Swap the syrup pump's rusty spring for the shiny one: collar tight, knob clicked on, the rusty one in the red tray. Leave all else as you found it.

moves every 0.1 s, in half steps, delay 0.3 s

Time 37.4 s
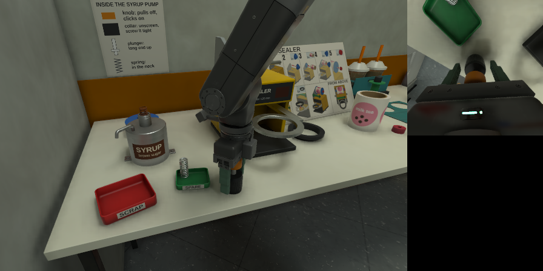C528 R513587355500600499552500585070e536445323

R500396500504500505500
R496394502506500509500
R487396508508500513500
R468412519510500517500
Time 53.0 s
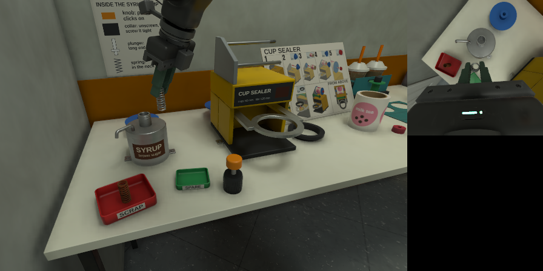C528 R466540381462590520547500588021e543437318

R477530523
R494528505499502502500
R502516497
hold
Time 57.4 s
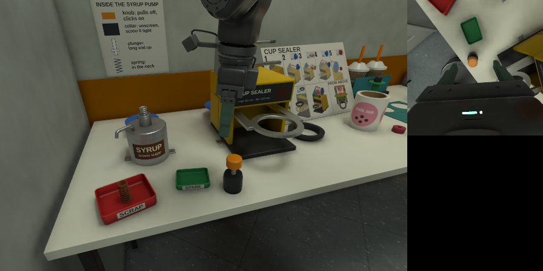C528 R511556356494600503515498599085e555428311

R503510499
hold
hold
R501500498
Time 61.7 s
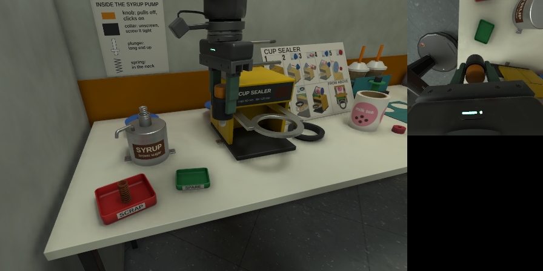C528 R505541360500600500447500585044e558426309

R411492556502464501500
R411496556502464501500
R413500557500462500500
R413500557499462502500
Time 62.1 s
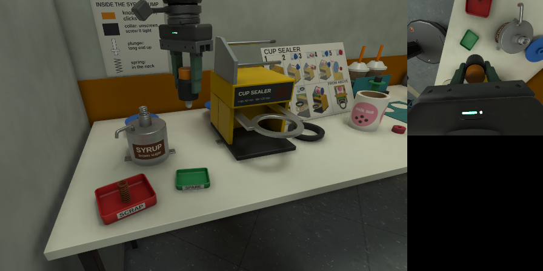C528 R483536374501600500423500563044e544437318

R412502554501464503500
R419506552502464501500
R445520535502464501500
R470532519501464503500
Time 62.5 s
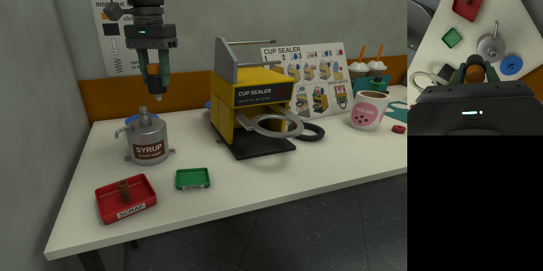C528 R465537385501600499409501542044e533449325

R491528506501464503500
R500522500502464501500
R501518498500462500500
R501518498500466500500
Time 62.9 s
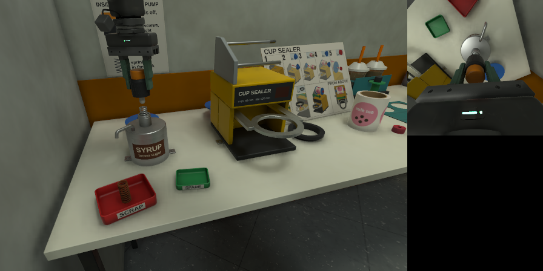C528 R454542392500600500401500515044e523464331

R502510501500480500500
hold
hold
hold
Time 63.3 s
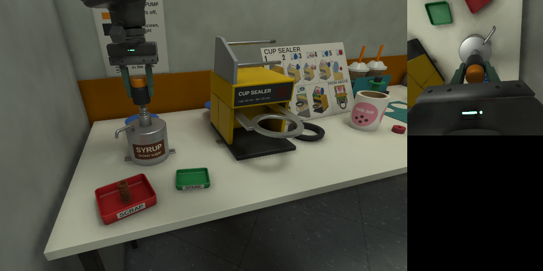C528 R454547392500600500401501488044e522466332

hold
R502516497500484500500
R502532497500468500500
R501534498499462502500
R503528499501462503500
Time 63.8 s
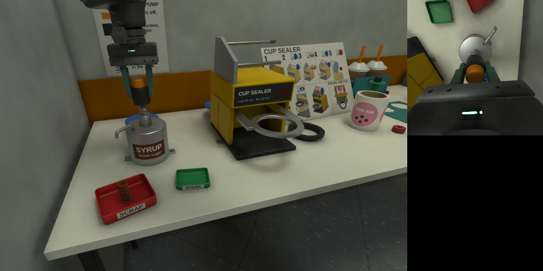C528 R455548392501600500401501483044e522467332

R503522499502464501500
R501516498500474500500
R501510498500524500500
R503502499500576500500
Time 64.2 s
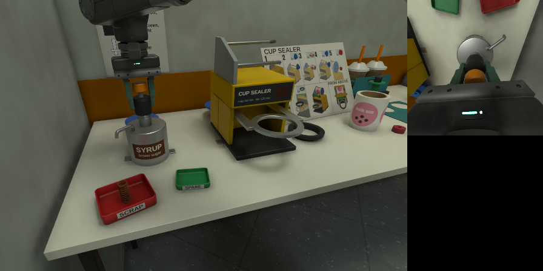C528 R455555392500600500410500456044e521468333

R503502499500600500500
R503502499500606500500
R503502499500606500500
R503502499500606500500
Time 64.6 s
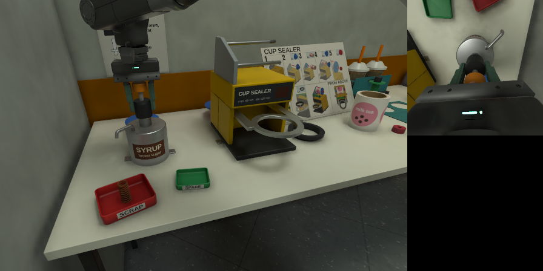C528 R454556392500600500401500487044e520469333

R503502499500606500500
R503502499500604500500
R503502499500604500500
R503502499500606500500
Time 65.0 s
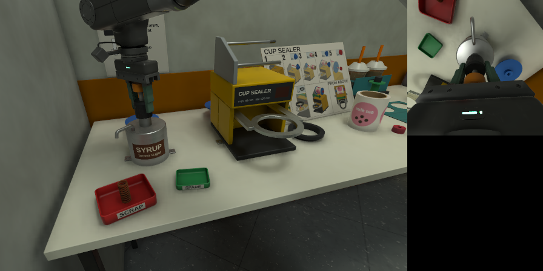C528 R454556392500600500429500570044e520469333

R504500498500606500500
R504500498500606500500
R504500498500606500500
R504500498500604500500
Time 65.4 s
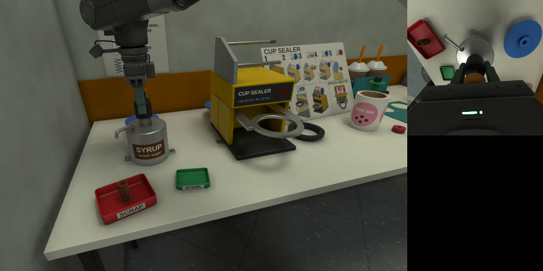C528 R454556392500600500490500600044e520470333

R504500498500604500500
R504500498500606500500
R504500498500606500500
R502500497500606500500
